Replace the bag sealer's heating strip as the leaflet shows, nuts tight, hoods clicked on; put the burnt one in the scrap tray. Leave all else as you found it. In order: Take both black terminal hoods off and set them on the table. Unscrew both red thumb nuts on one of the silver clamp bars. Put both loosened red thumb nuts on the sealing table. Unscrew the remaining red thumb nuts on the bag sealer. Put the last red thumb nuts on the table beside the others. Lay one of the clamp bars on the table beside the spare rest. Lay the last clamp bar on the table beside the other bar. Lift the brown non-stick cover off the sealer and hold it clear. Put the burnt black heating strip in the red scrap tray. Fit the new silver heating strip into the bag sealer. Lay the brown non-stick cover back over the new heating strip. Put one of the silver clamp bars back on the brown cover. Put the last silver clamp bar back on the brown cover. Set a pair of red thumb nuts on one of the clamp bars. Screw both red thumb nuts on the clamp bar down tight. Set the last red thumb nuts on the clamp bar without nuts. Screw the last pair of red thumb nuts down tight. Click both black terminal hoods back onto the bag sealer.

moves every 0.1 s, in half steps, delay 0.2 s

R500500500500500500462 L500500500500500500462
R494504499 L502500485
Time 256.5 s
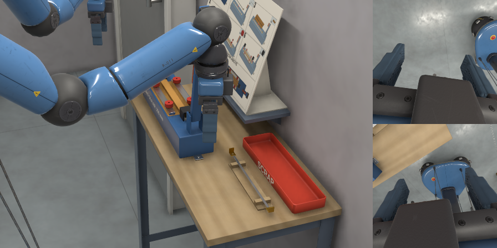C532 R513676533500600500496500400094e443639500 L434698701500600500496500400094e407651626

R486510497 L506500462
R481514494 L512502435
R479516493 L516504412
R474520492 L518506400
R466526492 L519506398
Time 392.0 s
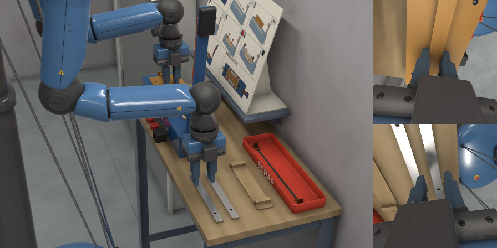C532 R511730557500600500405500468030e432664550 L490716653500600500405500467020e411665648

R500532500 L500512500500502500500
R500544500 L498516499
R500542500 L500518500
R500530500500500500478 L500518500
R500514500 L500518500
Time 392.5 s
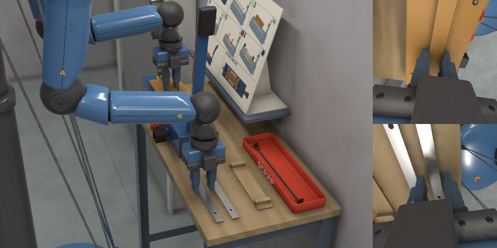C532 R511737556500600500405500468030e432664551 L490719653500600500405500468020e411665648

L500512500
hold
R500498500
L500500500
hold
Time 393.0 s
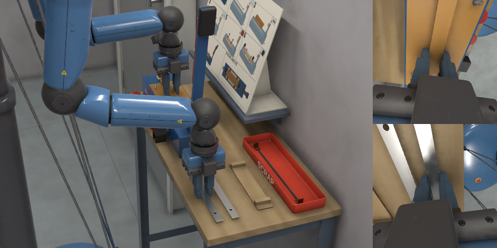C532 R511740556500600500405500468017e433664551 L490722653500600500405500468020e411665648

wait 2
R500484500 L500500500500500500512
R500466500
R500452500
R498444503
R483448525502500497500
R468456548503500490500 L500498500
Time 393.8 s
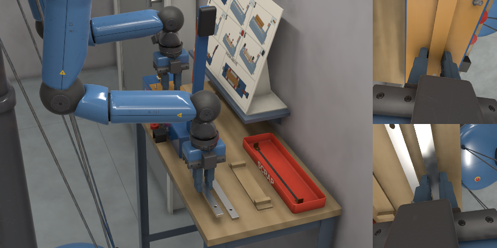C532 R511733556500600500405500468017e432664551 L490722653500600500405500468031e411665648

R457454563505500487500 L498486499
R452452572506500485500 L498474499
R455460583505500487500 L498464499
R460472590504500493500 L498460503500496500500
R464482595504500498500 L485472522500474500500
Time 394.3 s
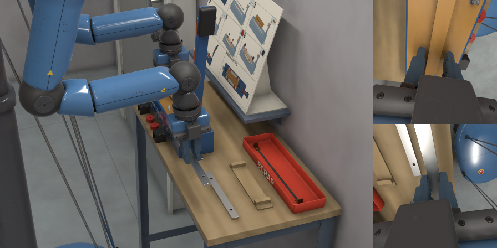C532 R503720570510600502406510468017e422660542 L490719653500600500405500468032e411665648

R469488599 L467490541500448500500
R469490602 L456496553500432500500
R468492601 L447496560500426500500
R466492600 L445496563500422500500
R466492600 L446496562499422502500
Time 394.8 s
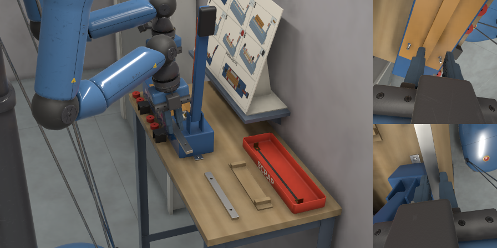C532 R493715595514599504406514468017e434662532 L484713660500600500421500438032e406665648

R474494602500500504500 L447496560499422502500
R481498602498500508500 L449496561502422501500
R486500605499500511500 L449496561502422501500
R491500605498500512500 L451496557502426501500
R492500603498500512500 L460496546502442501500
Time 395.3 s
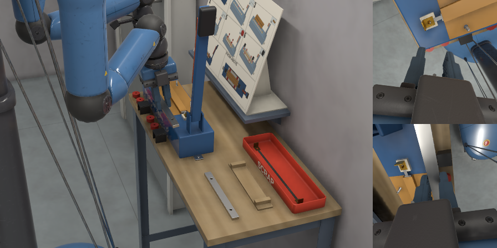C532 R485713622511599503406512468017e449665547 L469712677500600499484500401032e397666646

R491502596496500511500 L470498532500460500500
R495510569498500508500 L484500516500478500500
R498516540500500504500
R498512515
hold
